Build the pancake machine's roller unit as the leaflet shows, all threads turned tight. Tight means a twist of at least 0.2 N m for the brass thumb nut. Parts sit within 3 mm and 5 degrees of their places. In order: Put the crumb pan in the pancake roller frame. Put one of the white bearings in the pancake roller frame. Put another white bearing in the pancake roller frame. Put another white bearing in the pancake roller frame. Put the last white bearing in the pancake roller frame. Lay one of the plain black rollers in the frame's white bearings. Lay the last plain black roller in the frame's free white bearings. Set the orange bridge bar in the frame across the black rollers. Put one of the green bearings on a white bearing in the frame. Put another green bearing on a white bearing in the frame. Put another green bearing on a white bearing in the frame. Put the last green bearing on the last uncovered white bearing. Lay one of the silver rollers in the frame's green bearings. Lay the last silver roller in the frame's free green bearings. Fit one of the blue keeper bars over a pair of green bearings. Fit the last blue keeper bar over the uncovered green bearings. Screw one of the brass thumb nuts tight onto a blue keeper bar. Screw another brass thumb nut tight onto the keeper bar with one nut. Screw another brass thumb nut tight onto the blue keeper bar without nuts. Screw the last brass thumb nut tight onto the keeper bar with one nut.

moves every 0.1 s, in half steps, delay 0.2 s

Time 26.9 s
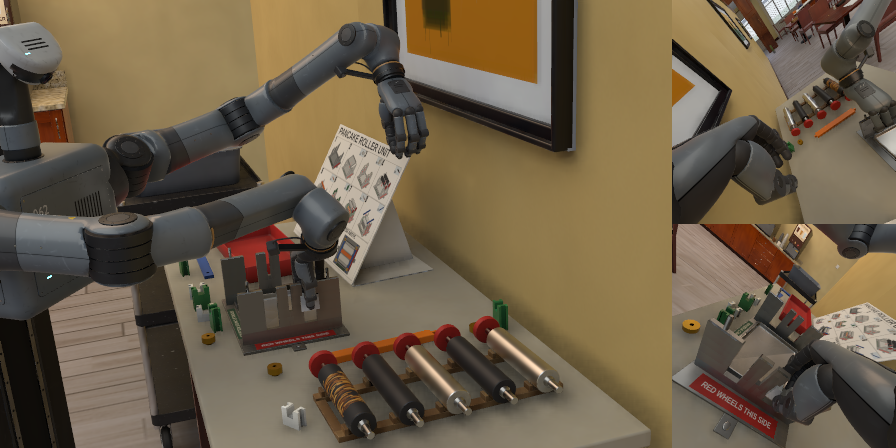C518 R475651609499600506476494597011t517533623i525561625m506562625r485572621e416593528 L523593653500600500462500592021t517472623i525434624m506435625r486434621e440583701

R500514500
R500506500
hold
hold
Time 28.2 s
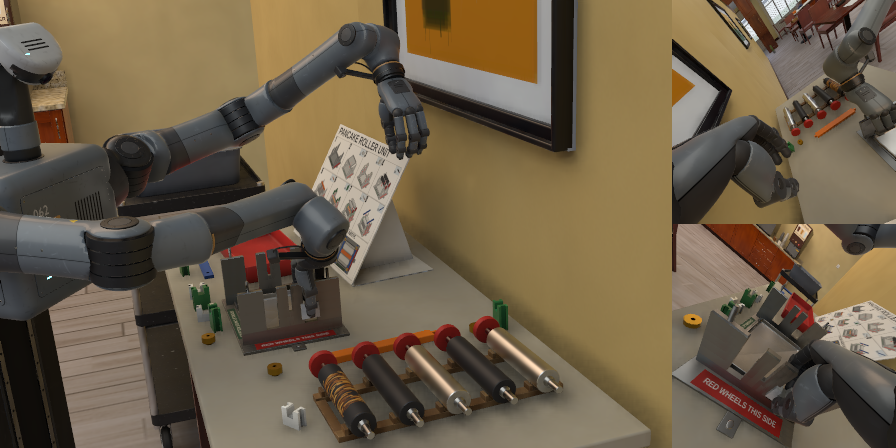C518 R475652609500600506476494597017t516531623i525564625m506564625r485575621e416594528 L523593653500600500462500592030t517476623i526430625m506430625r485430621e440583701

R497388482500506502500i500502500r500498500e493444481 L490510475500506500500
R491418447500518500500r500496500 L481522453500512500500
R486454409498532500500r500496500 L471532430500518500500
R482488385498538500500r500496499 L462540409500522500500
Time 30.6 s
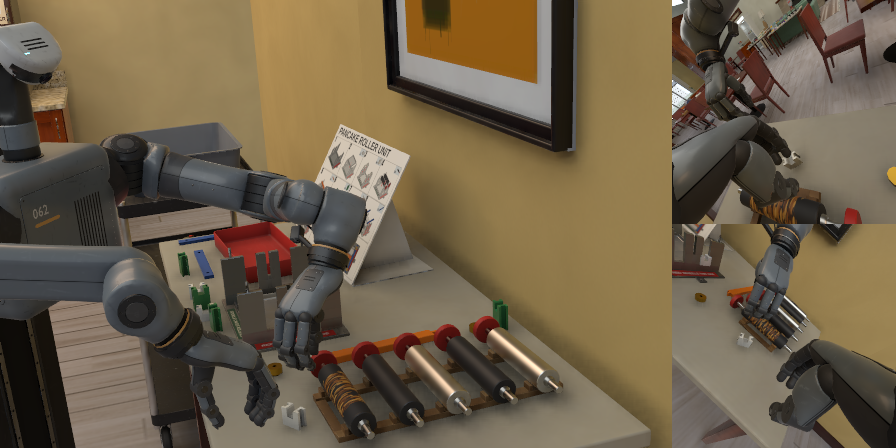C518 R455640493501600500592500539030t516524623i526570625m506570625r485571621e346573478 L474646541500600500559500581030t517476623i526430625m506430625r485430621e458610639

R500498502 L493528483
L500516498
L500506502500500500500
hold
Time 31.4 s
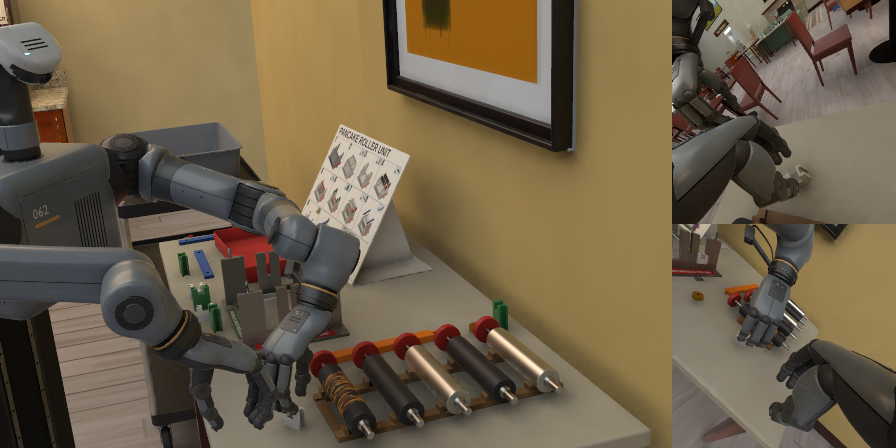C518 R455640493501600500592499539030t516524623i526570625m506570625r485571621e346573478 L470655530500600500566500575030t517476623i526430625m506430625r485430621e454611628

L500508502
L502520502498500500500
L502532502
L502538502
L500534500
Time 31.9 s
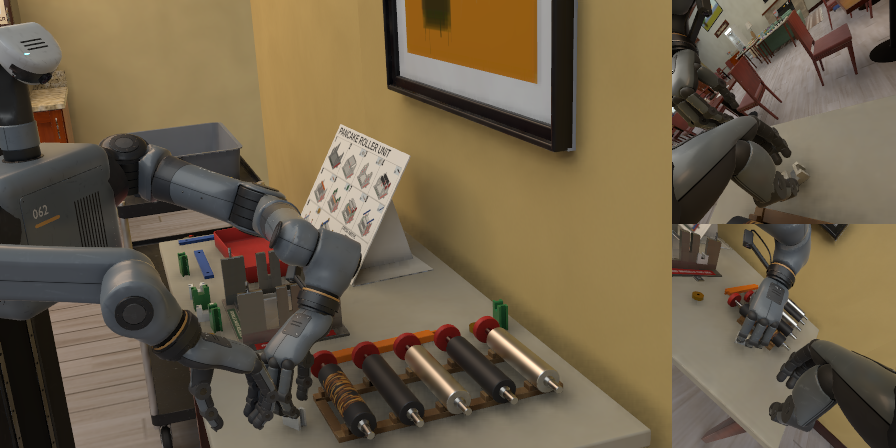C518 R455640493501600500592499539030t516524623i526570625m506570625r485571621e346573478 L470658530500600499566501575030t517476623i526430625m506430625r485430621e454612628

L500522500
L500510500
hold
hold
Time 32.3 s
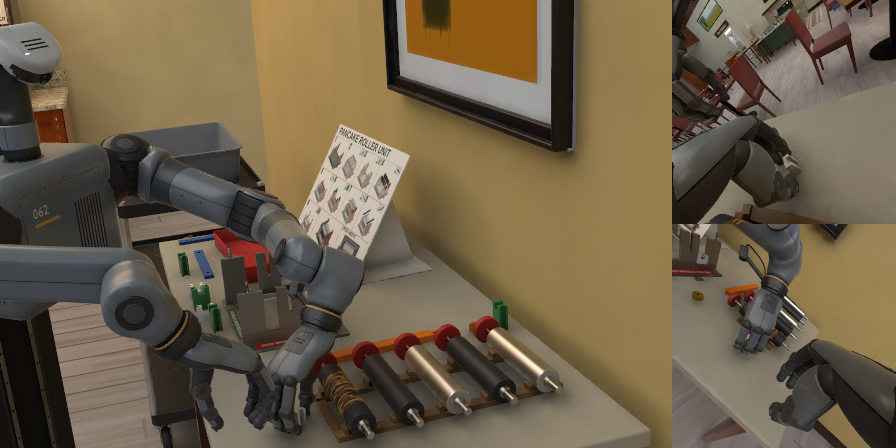C518 R455640493501600500592499539030t516524623i526570625m506570625r485571621e346573478 L471664531500600499566501575030t517476623i526430625m506430625r485430621e453615627

Lt500497500i500502500m500503500r500503500
Lt500491500i499508500m500506500r501509500
Lt500495500i499510500r500506500
Lt500496500i500505500m500506500r501506500
Lt500496500i500504500m500505500r500504500
hold
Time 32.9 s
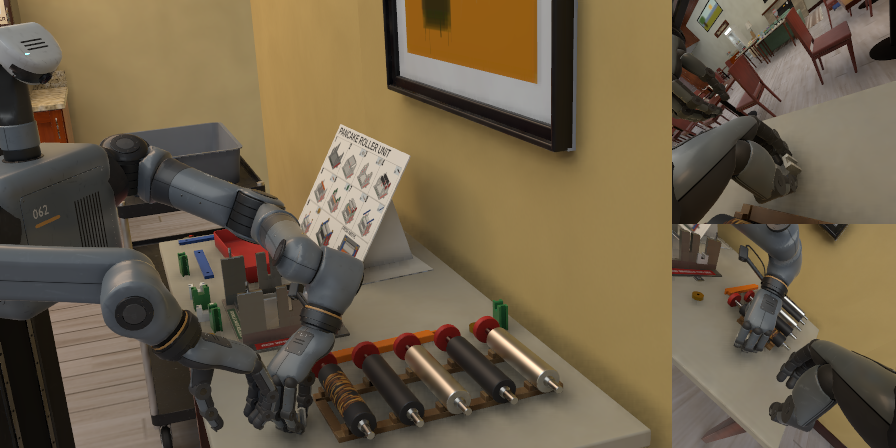C518 R455640493501600500592499539030t516524623i526570625m506570625r485571621e346573478 L470664530500600499566501575018t517470623i525437625m506435625r486436621e453615627

Lt501497499i500503499m500502499r500504500
Lt502487496i499508497m500504498r500505500
Lt502479492i499512495m500506497
R496496491 L500488500t502477491i499512495m500507497
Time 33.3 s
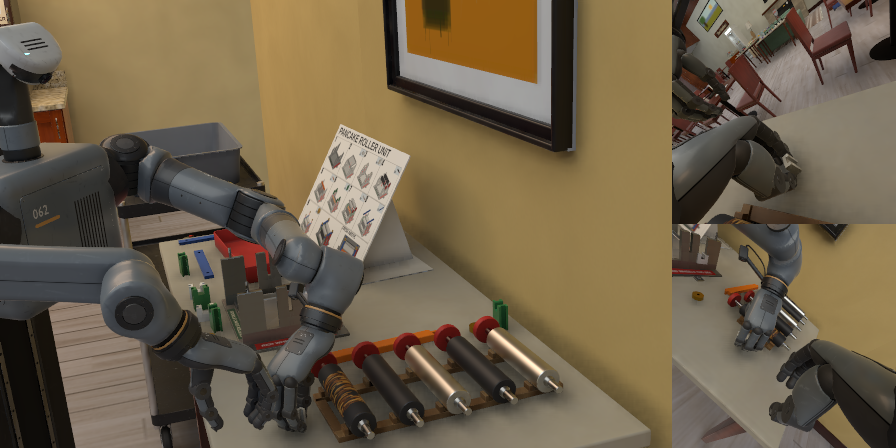C518 R455640493501600500592499539030t516524623i526570625m506570625r485571621e346573478 L470664530500600499566501575014t517469624i525439625m506439625r486440621e453615627

R490488479 L498470500i499513495
R481478459 L498444502t504477491i499515495m500509496r500501500
R473470440e476486504 L500420502t504478492m500510496
R465462419e474486505 L500396500
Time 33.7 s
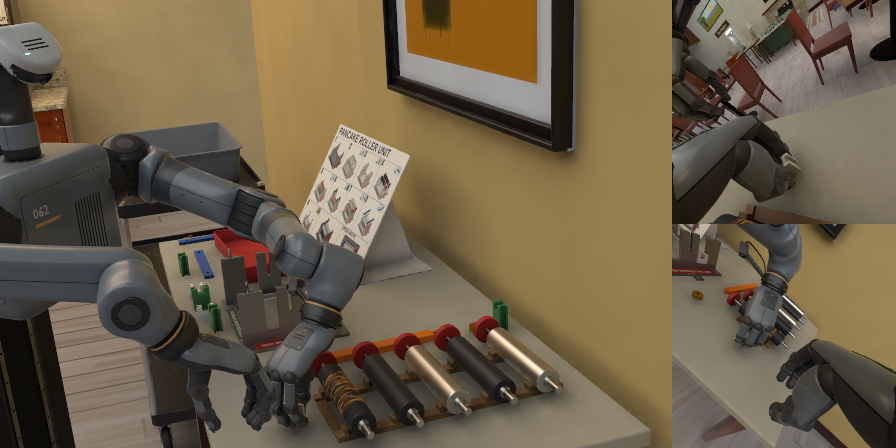C518 R455639491501600500592499539030t516524623i526570625m506570625r485571621e345573478 L470661530500600499566501575011t516467623i525440624m506438625r487444621e453614628

R461456407e474490505 L498386500
R460454401e479490506 L498390498t503481493i499512495m500508496
R461452405 L500410500t503483494i499511496m500508497e507450495
R465458415 L502436502t503484495m500507497e504464497
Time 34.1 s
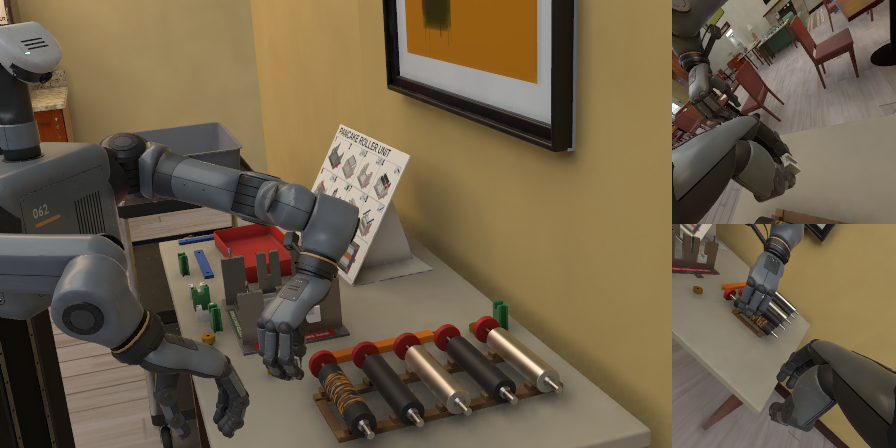C518 R447631474501600500592499539030t516524623i526570625m506570625r485571621e339571479 L470640531500600499566501575011t516467623i525440625m506439625r487445621e456605628

R471466430 L502460502
R482476454 L500484500t503484495i499510496
R489486473 Lt503484495i499510497
R496494487
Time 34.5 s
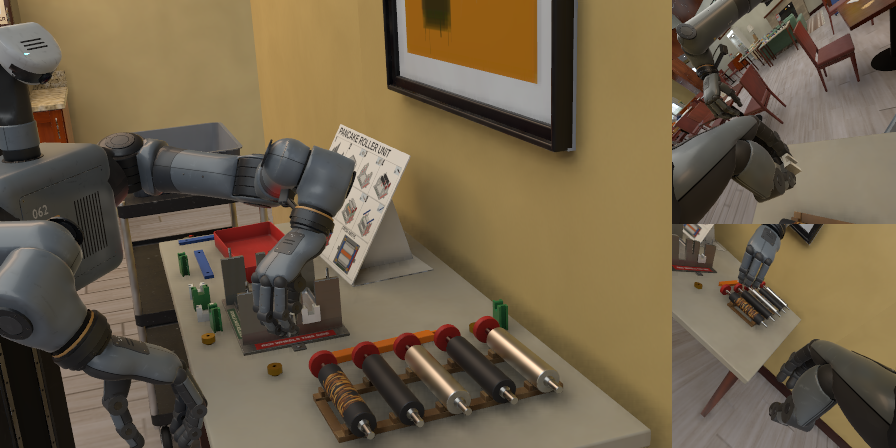C518 R439622455501600500592499539030t516524623i526570625m506570625r485571621e337569480 L470625531500600499566501575012t516468623i525440624m506439625r487445621e457597627

R499498496 Lt503481494i499511496m500507497
Li499512496
Lt503482494
Lt503483494i499511496
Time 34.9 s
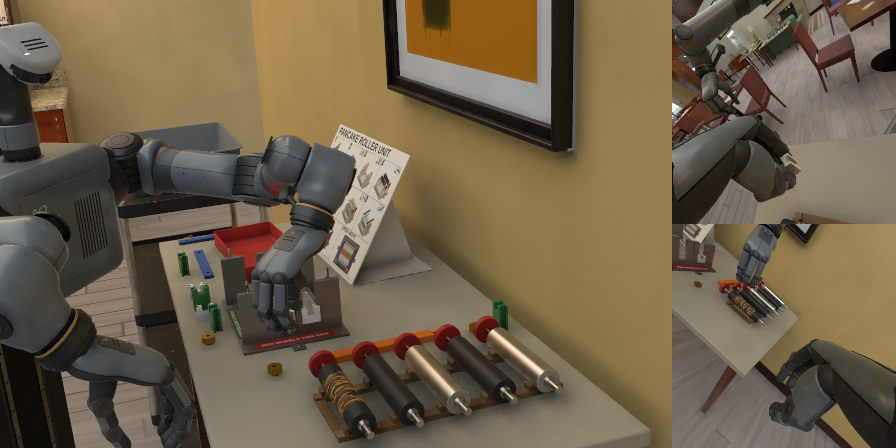C518 R438620451501600500592499539030t516524623i526570625m506570625r485571621e338569480 L470624531500600499566501575012t516467623i525440625m506439625r487445621e457597627

Lt503484495 B500500507
Li499510496 B500500520
Lt503485495 B500500536
R505500505 L503500506m500506498 B500500549
L503500508498498500500t502484495 B500500559
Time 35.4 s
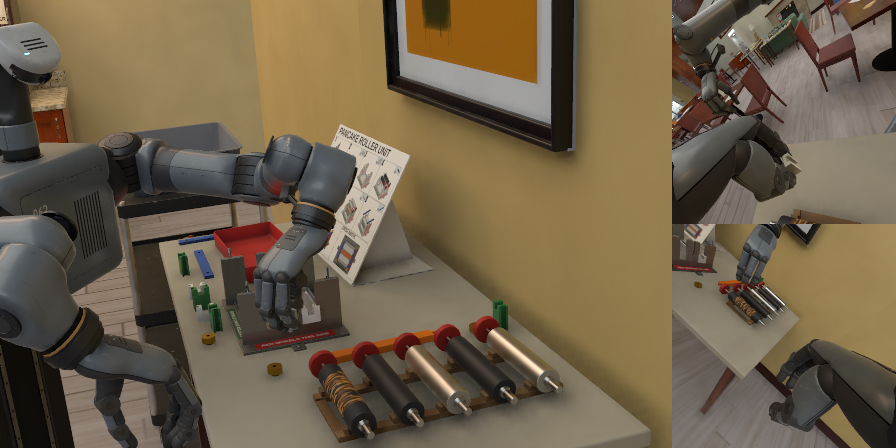C518 R441620453501600500591499541030t516524623i526570625m506570625r485571621e341569479 L472624533500600499564501577012t517467623i525440625m506439625r487445621e457597629

R503498506 Lt502482494i499512496m500507497 B500500566
L500498502 B500500572
Lt503482494 B500500573
Li499511496 B500500573
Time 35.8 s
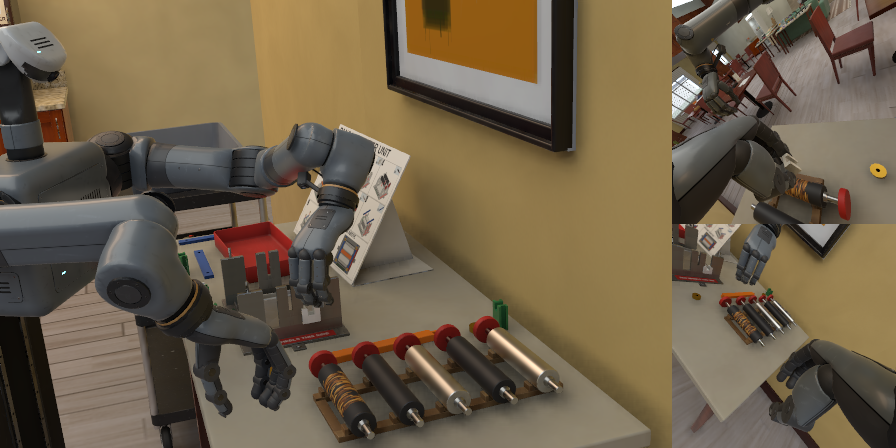C518 R467620472501600500583499556030t516524623i526570625m506570625r485571621e363569480 L483624556500600499549501587012t516467623i525440624m506439625r487445621e452598648

B500500568
B500500562
Lt503483494 B500500552
B500500541
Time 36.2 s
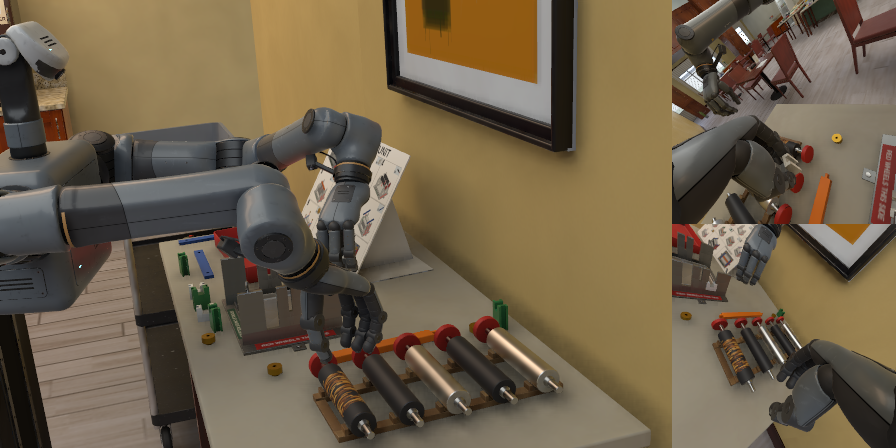C518 R494620502501600500569499573030t516524623i526570625m506570625r485571621e391569487 L491624588500600499529501596012t516467623i525440625m506439625r487445621e440597670

R497500496 L499500496 B500500528
L499500496 B500500514
R497500494 L499498494502502500500 B495500509
B482500519
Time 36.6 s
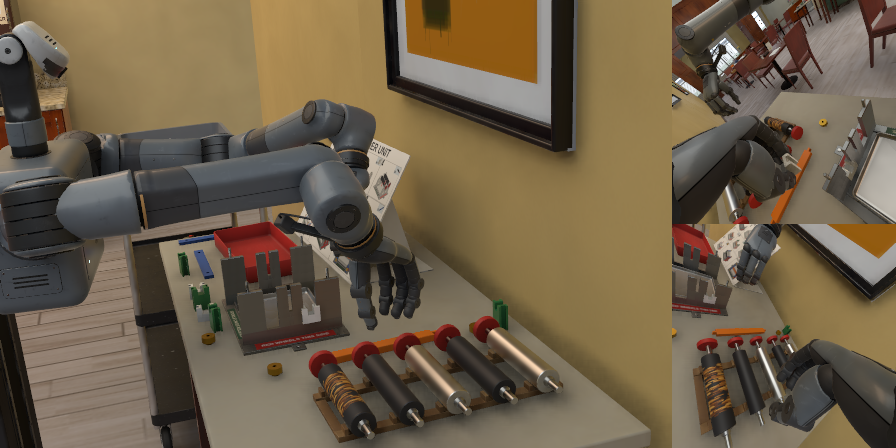C518 R506620522501600500558499581030t516524623i526570625m506570625r485571621e406569494 L493624607501600498516502599012t517467623i525440625m506439625r487445621e431598682

R496498499 L496498499500500500500 B466499538
R491492506 L489494504 B455498554
L485492509 B451497559
R493492505 L491494506 B454498553
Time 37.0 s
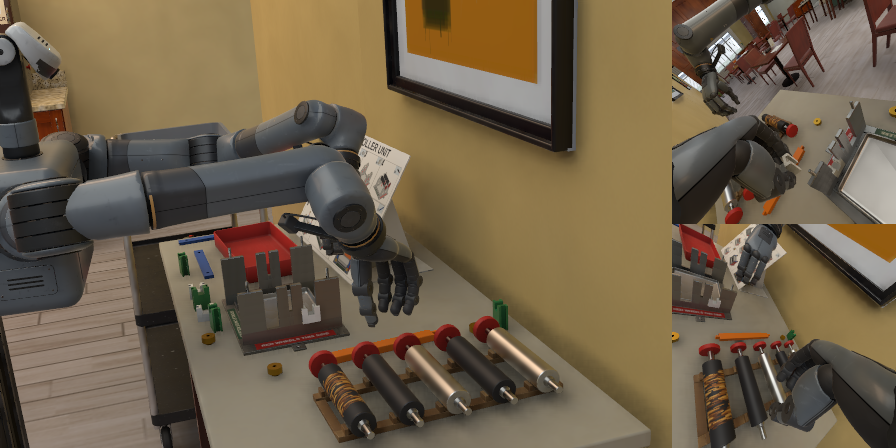C518 R505621529500600501554499584030t516524623i526570625m506570625r485571621e405569496 L487625613500600499511501599012t517467623i525440625m506439625r487445621e419597685

B465499540
B480499521
R511508494 L511506496
R508506497 L510504498
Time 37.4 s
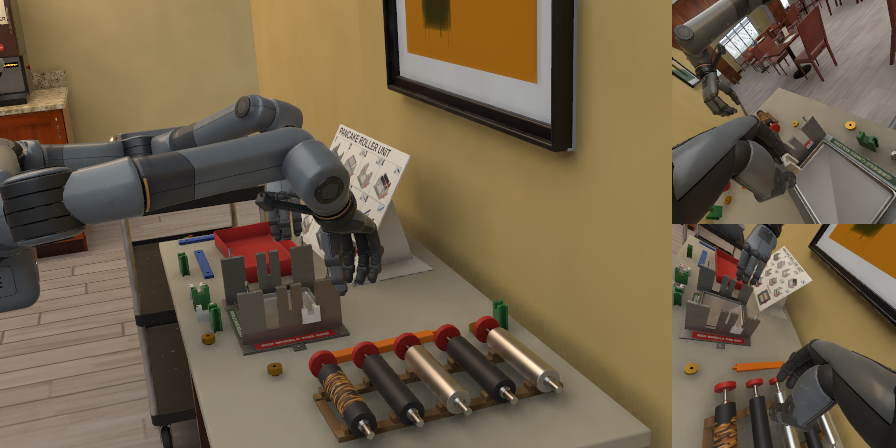C518 R494619553501600500539499592030t516524623i526570625m506570625r485571621e404569503 L462623632501600499495501600012t517467623i525440625m506439625r487445621e387597692

hold
R498498500 L498500500
hold
hold
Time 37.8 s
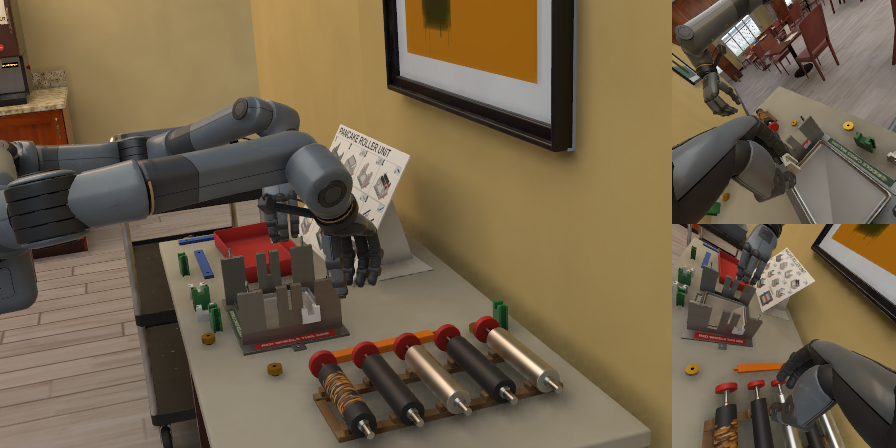C518 R495620553501600500538499592030t516524623i526570625m506570625r485571621e403569503 L462624632500600499494501600012t517467623i525440625m506439625r487445621e385597691

hold
hold
hold
hold
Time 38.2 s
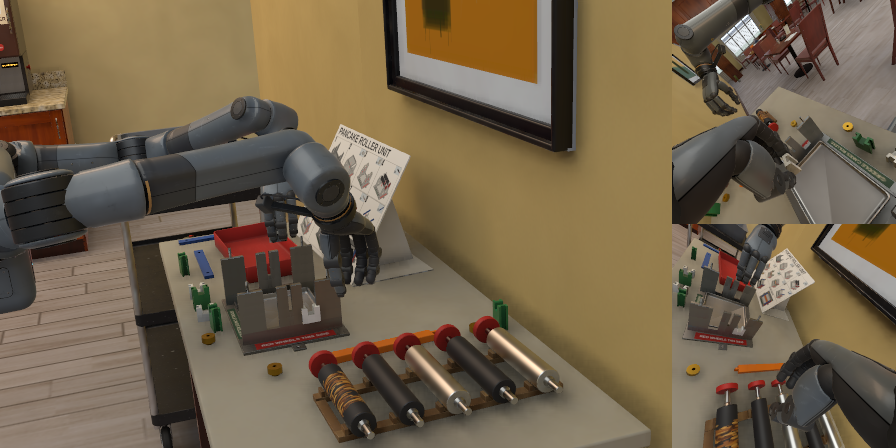C518 R494620553501600501538499592030t516524623i526570625m506570625r485571621e403569503 L462624632501600499494501600012t517467623i525440625m506439625r487445621e385597691

hold
hold
hold
L498504486500498500500
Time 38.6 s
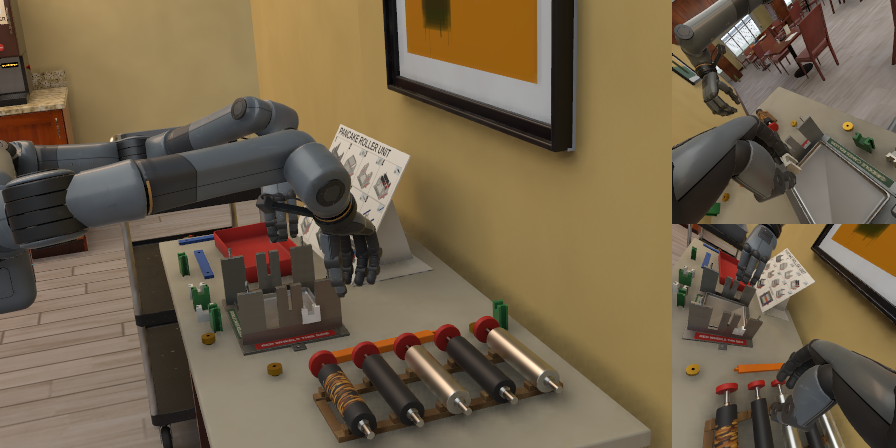C518 R494620553501600501538499592030t516524623i526570625m506570625r485571621e403569503 L462624632501600499494501600012t517467623i525440625m506439625r487445621e385597691

L494508468500494500500
L490516441500486500500
L487524415500482500500
R500500498 L485528403500480500500
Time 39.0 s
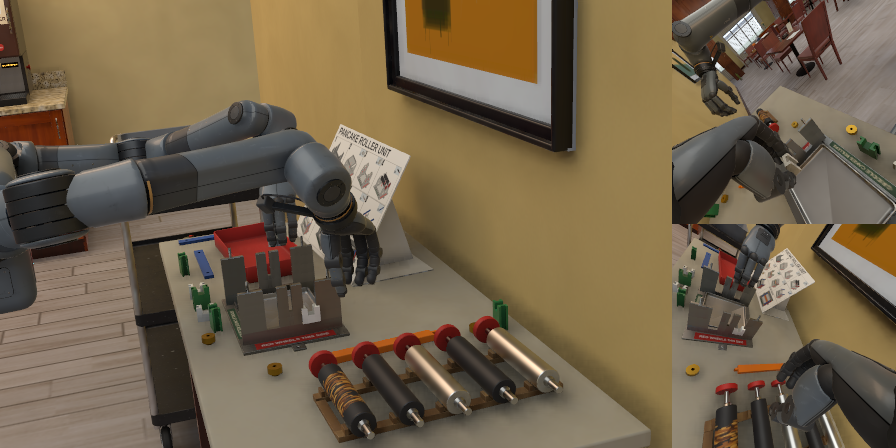C518 R494620553501600501538499592030t516524623i526570625m506570625r485571621e403569503 L461626627501600499490501600012t517467623i525440625m506439625r487445621e385598691

L486526407498480500500
L488518433498486500500
L493510461500492500500
L497504484
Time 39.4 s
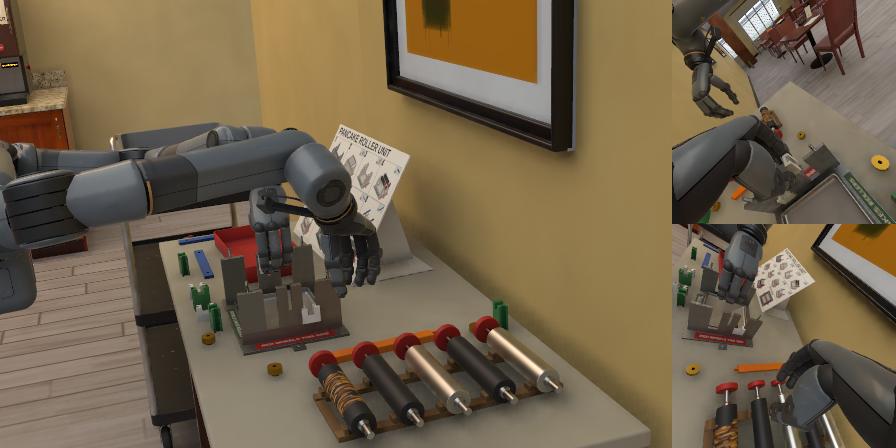C518 R494620552501600501538499592030t516524623i526570625m506570625r485571621e403569503 L458631607500600499476501597012t517467623i525440625m506439625r487445621e386602686

L497502496
L498500500
hold
Lt503482494i499512495r500495500
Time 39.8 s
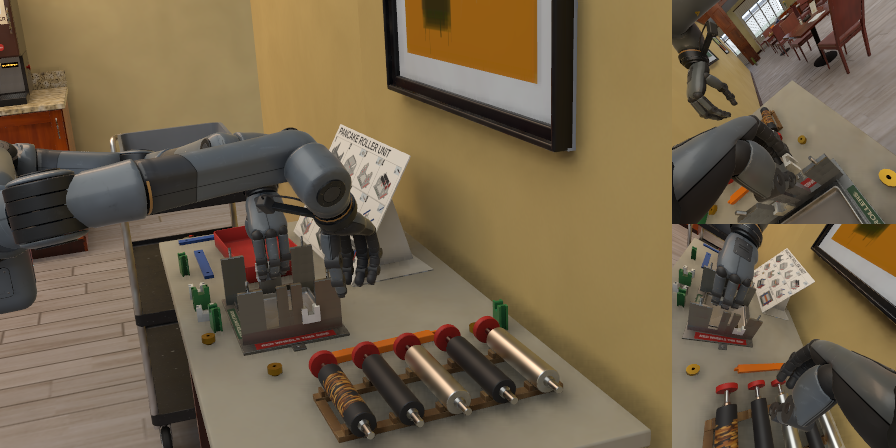C518 R494620553501600501538499592030t516524623i526570625m506570625r485571621e403569503 L457632604500600499473501596012t517467623i525440625m506439625r487445621e387603684

hold
Lr500495500
Li499512496r500495499
Lr500495499
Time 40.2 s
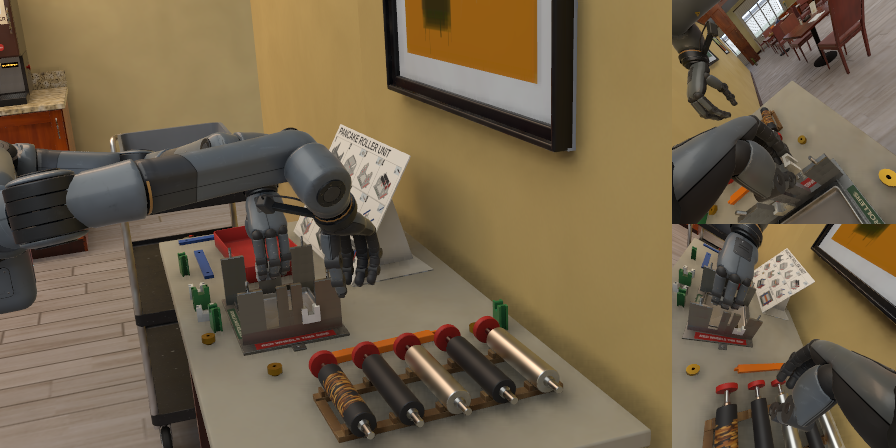C518 R494620553501600501538499592030t516524623i526570625m506570625r485571621e403569503 L457632604500600499474501596012t517468623i525440624m506439625r486441621e387603684

Lr499494500
Lr499493501
Lr499492501
hold
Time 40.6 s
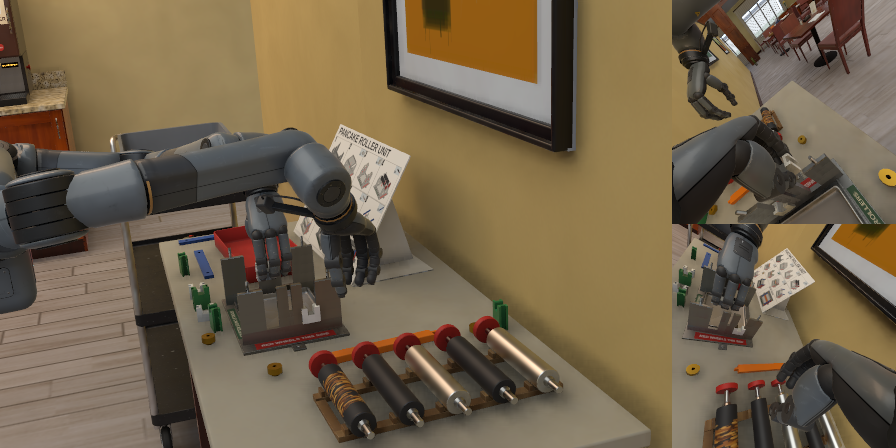C518 R494620553501600501538499592030t516524623i526570625m506570625r485571621e403569503 L457632604500600499474501596012t517467623i525440625m506439625r486435621e387603684

hold
L500510502498496498500
L502520502494494499500
L503524504e494510509
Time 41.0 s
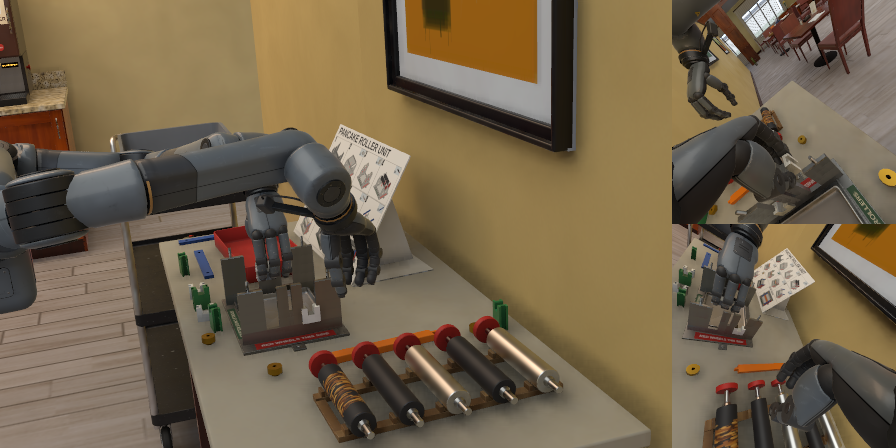C518 R494620553501600501538499592030t516524623i526570625m506570625r485571621e403569503 L457632604500600499473501596012t517468623i525440624m506439625r485428621e387603684

L502524502498496498500
L502524500498498498500
L498526500
L498534500
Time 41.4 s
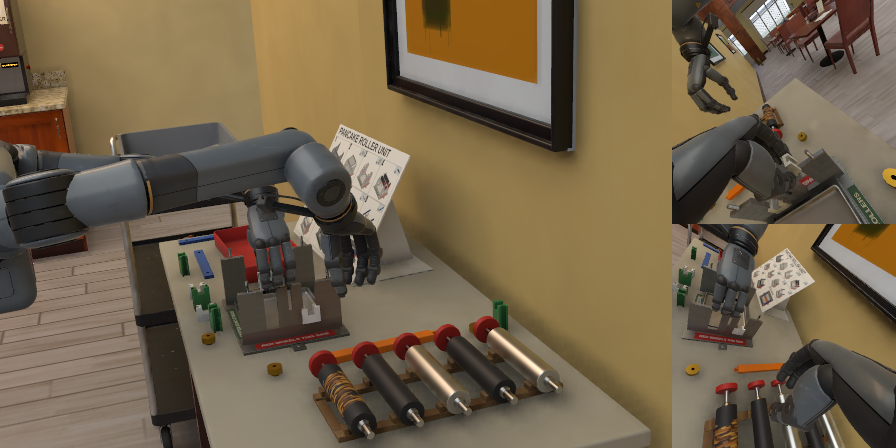C518 R494620553501600501538499592030t516524623i526570625m506570625r485571621e403569503 L458638604501600496470504595012t516468623i525440624m506439625r485428621e386606686

L500544500
L500548500
L500550500
L500546500
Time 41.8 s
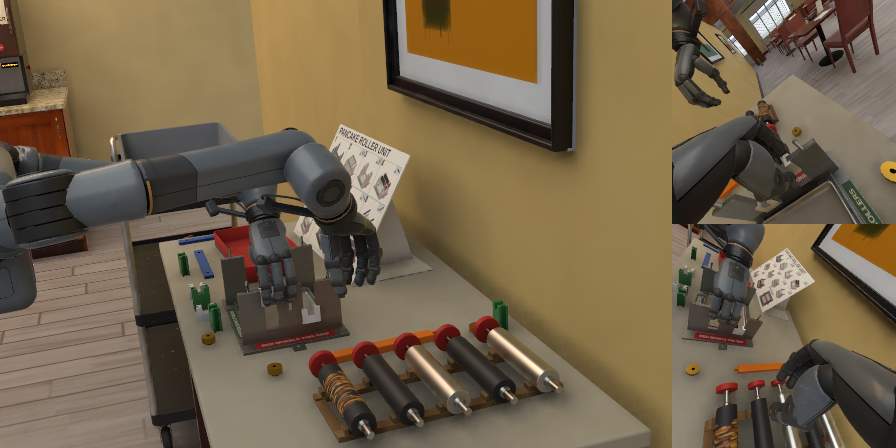C518 R494620553501600501538499592030t516524623i526570625m506570625r485571621e403569503 L458646604501600495470505595012t517468623i525440624m506439625r485428621e384610686

L500538500
L498526500
L498516500
L500506500
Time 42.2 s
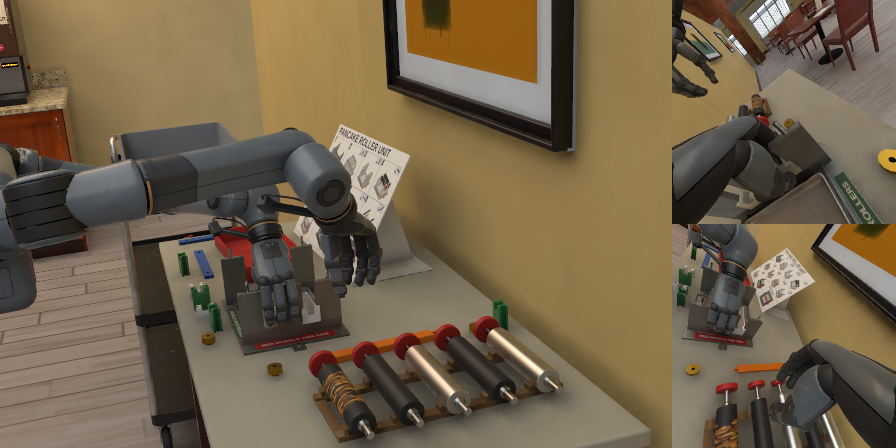C518 R494620553501600501538499592030t516524623i526570625m506570625r485571621e403569503 L458656604501600495470505595012t517468623i525440624m506439625r485428621e383614685

hold
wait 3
Lt501491497i499506498m500504498r500496500
L500498500t500499500i500501500m500501500r500499500
L500496500t500501500i500499500m500499500
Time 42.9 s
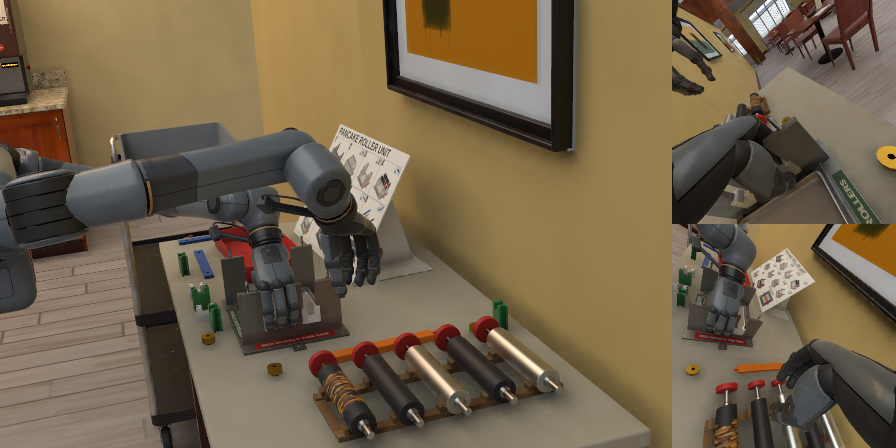C518 R494620553501600501538499592030t516524623i526570625m506570625r485571621e403569503 L458657604501600495470505595012t517468623i525440624m506439625r485428621e383615685

L498494500t500501500i500498500m500498500r500500499
L498486500t500501500i500498500m500497500r500498500
L500472500t500502500i500497500m500497500r500497500
L500444500t500507500i501493500m500493500r500495500
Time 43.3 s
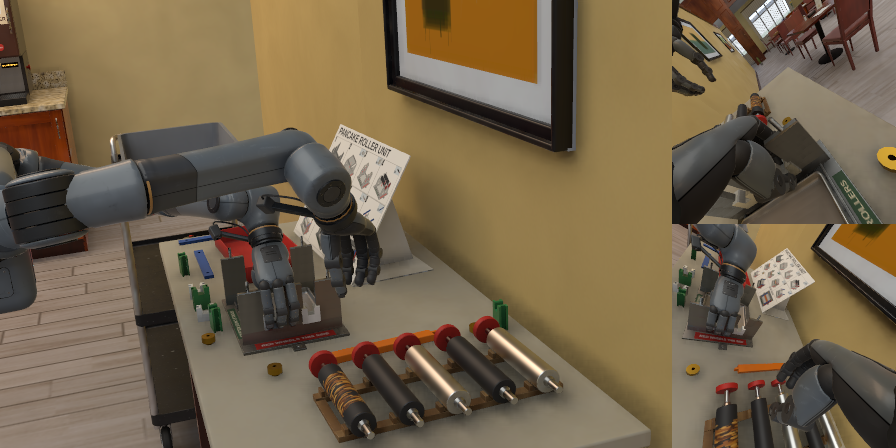C518 R494620553501600501538499592030t516524623i526570625m506570625r485571621e403569503 L458656604501600495470505595016t516470623i525438625m506438625r485426621e383615685

R498500502 L498420500t501506500r500497500
R490500512500498500500 L499398504500498500500r500501500e512452508
R480500526500496500500 L497392517500496500500i500498500r500503500e507446517
R464502549500492500500 L487412551500490500500r500504500
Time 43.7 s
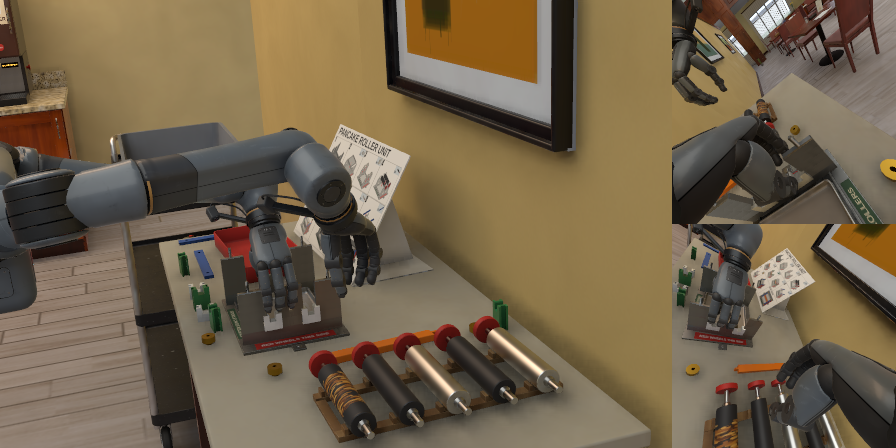C518 R494620553501600501538499592030t516524623i526570625m506570625r485571621e403569503 L458645604501600495470505595027t516475623i525432625m506431625r485422621e384610686

R448504574500488500500 L477442585500482502500r500504500
R433506593500486500500 L470478609500476502500r500505500
R425506603500486500500 L470500617500474502500
R423508605500484500500 L470510617500474502500
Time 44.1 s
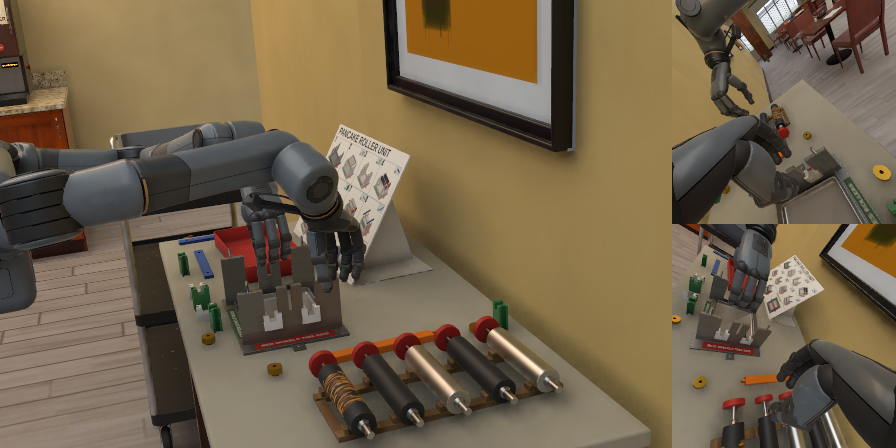C518 R487621563501600501533499594030t516524623i526570625m506570625r485571621e401569502 L455626614501600496463504593030t517476623i526430625m506430625r485426621e382603695

R423508603500484500500 L470510615502474502500
R423510603500484502500 L470512615502474502500e424500566
R423508603502484502500e524496520 L470510615500476502500
R423508605502484500500 L470510617500476502500
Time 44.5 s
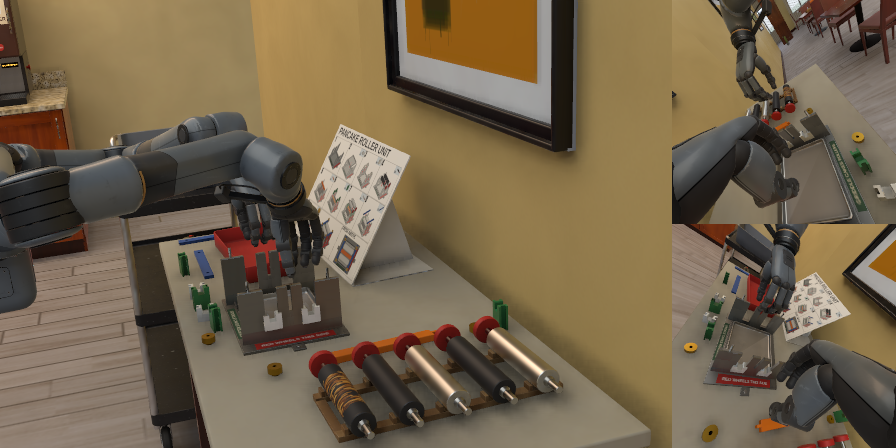C518 R470623586501600500521500598030t516524623i526570625m506570625r485571621e402568502 L448627641502600497444504583030t517476623i526430625m506430625r485429621e367606713

R423508605500484500500 L470510615500474502500
R421510605500484500500 L470510615501474504500
R423508605500484500500e548500550 L470510617503474504500
R425508603500484500500e549498560 L470510617502474502500
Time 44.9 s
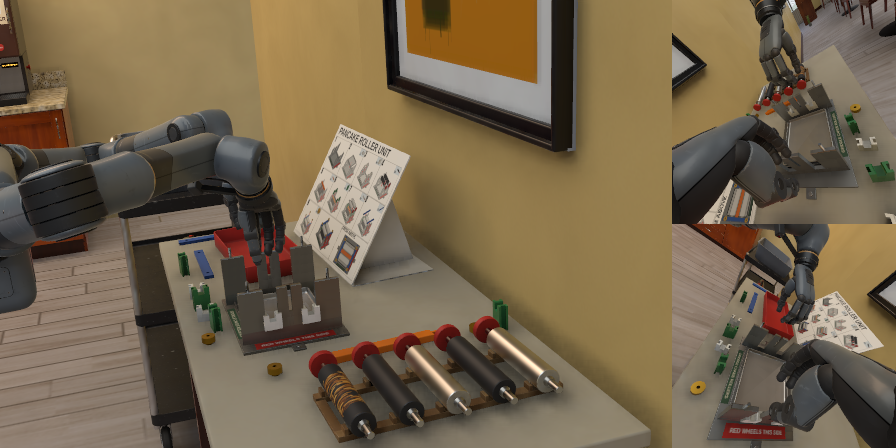C518 R453625609500600500509500600030t516524623i526570625m506570625r485571621e409568508 L442629666502600497429503571030t517476623i526430625m506430625r485429621e348605725

R423508605502484500500e551502570 L470510617500474502500
R421510605502482500500e551506580 L470510617500474502500
R423510603500484502500e546504589 L471512613502476502500
R425510603502484502500e539504597 L476524594502480502500
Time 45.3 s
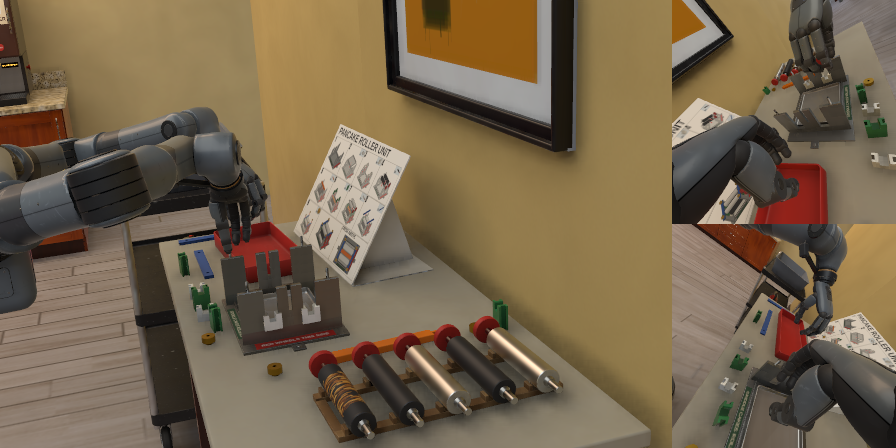C518 R436626633501600500497500600030t516524623i526570625m506570625r485571621e420569521 L435631692501600498416502555030t517476623i526430625m506430625r485429621e331602730

R426518600502484500500e534510600 L482538568500484502500
R438548584502486500500e527522595 L491538538500490500500
R453580565502490500500e520536580 L496530513
R474596537e514546554 L500516500
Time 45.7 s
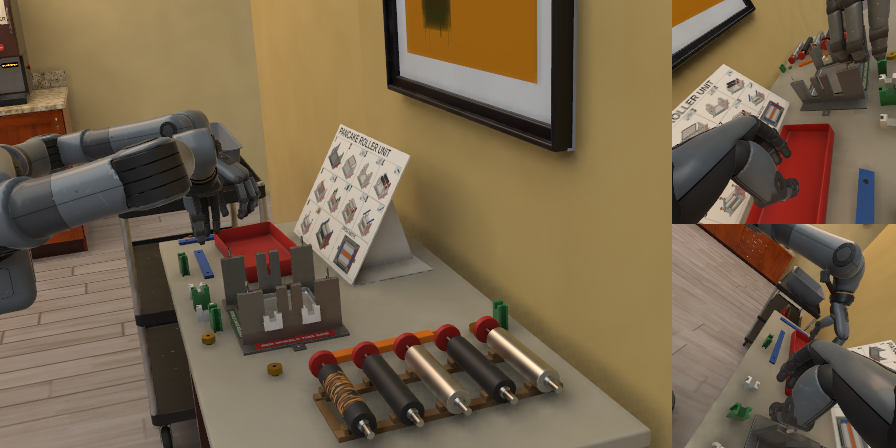C518 R419629655500600499484501599030t516524623i526570625m506570625r485571621e429570543 L430637713500600498409500541030t517476623i526430625m506430625r485429621e320599732

R492594512 L502504498
R500572498502500500500
R501544496
R502520498500500500500
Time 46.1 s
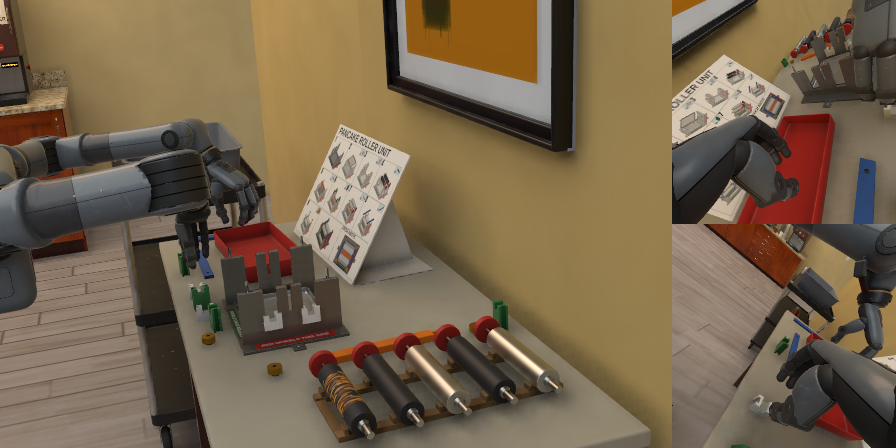C518 R412648665500600499479501598030t516524623i526570625m506570625r485571621e433579556 L429641715500600499408501540030t517476623i526430625m506430625r485429621e319600732

hold
hold
hold
hold
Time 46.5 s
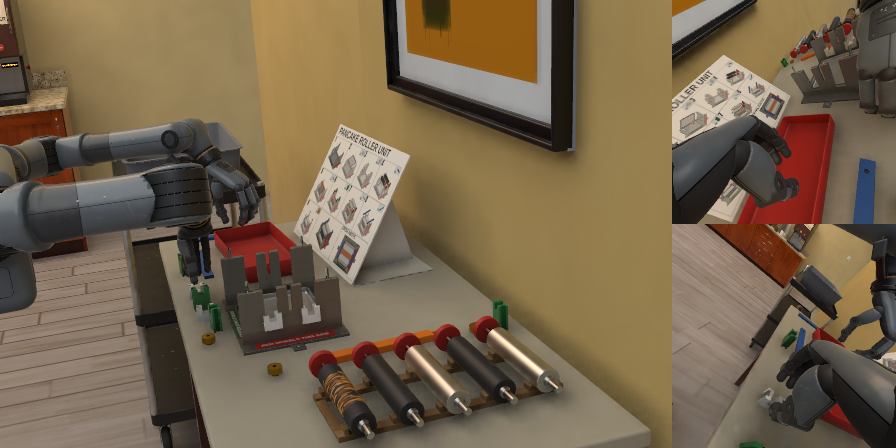C518 R412654665500600500479500598030t516524623i526570625m506570625r485571621e433582556 L429641715500600499408501540030t517476623i526430625m506430625r485429621e319600732

R500500500
hold
R502510502
R502520502500498500500
R502532500
R502540500
